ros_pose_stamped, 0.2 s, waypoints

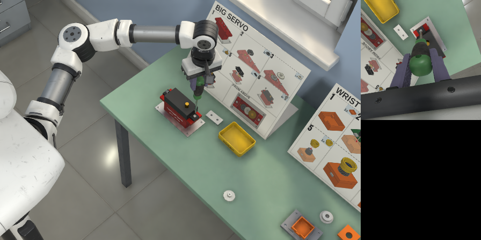R 784 -122 261, 1 0 -100, -91 41 -1, 31. Camera 7 -647 1494, 43 33 -84, 66 -75 5
pose: {position: {x: 0.7844, y: -0.1222, z: 0.2613}, orientation: {x: -0.541, y: 0.841, z: -0.001, w: 0.006}}
gripper: {position: 0.0311}

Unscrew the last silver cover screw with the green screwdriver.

pose: {position: {x: 0.7834, y: -0.1213, z: 0.2610}, orientation: {x: -0.307, y: 0.952, z: 0.000, w: 0.007}}
gripper: {position: 0.0216}
